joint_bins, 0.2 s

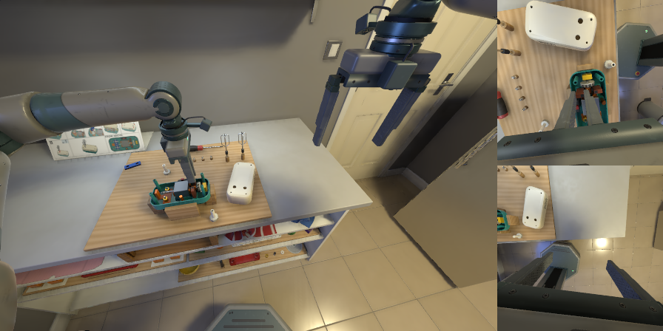R joints 126 47 -92 118 -57 100 -107, 451 -225 1194, 0 0 -100, 0 -100 0, 128. L joints 99 44 -92 119 98 -91 -3, 522 195 993, 0 0 -100, -98 -20 0, 19. Torso joints 678. Base. Camera 138 0 1408, 73 0 -69, 0 -100 0

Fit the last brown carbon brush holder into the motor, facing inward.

128 128 128 128 128 128 128 255 125 128 127 128 125 130 128 0 128 128 128 128
